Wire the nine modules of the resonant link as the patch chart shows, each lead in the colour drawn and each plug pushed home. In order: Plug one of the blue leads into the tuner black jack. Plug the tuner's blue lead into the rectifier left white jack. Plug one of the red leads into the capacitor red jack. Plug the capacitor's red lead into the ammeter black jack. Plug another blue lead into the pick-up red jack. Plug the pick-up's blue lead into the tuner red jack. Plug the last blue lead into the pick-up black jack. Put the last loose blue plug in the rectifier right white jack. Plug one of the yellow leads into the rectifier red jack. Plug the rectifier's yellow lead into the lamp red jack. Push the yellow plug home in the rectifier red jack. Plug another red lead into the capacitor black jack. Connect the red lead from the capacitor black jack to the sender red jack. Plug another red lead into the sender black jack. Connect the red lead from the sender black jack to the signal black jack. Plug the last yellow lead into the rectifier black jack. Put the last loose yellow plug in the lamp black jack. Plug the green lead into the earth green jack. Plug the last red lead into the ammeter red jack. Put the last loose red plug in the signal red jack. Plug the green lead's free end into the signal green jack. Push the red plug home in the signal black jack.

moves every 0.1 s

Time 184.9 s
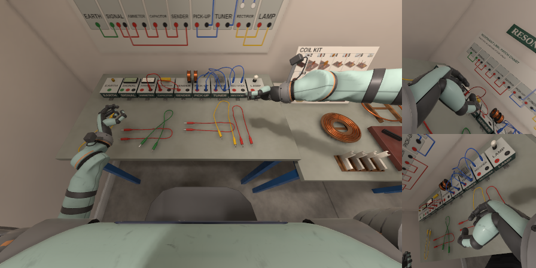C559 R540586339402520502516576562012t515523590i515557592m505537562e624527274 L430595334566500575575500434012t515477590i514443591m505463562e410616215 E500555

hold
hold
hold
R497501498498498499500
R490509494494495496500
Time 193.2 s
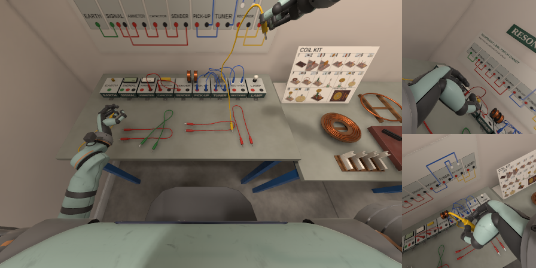C559 R538535348421555527557548567000t514530589i516547591m506538552e616511276 L430595334566500575575500434012t515477590i514443591m505463562e410616215 E500555

R502457501510495515500
R502461501509496513500
R502471501507497509500
R501480501505498506500
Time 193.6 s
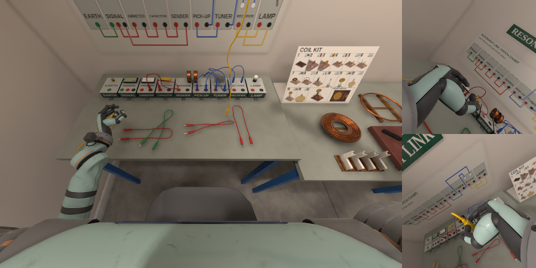C559 R539520349412538528545548576000t514530589i516547591m506538552e620513271 L430595334566500575575501434012t515477590i514443591m505463562e410616216 E500555

R500490500502499504500
hold
hold
R500498498501500500500
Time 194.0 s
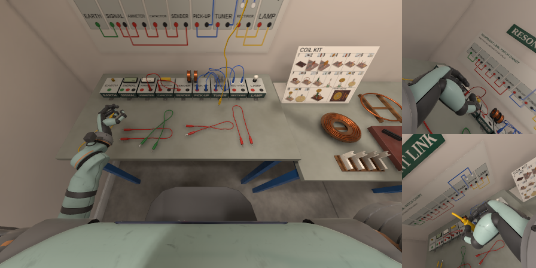C559 R539519349411535528543548576000t514530589i516547591m506538552e620513271 L430595334566500575575500434012t515477590i514443591m505463562e410616215 E500555

hold
hold
R499499499
hold
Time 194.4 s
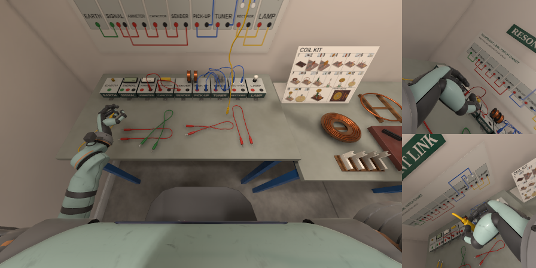C559 R538519349411535528543547577000t514530589i516547591m506538552e620513271 L430595334566500575575500434012t515477590i514443591m505463562e410616216 E500555

hold
hold
hold
hold
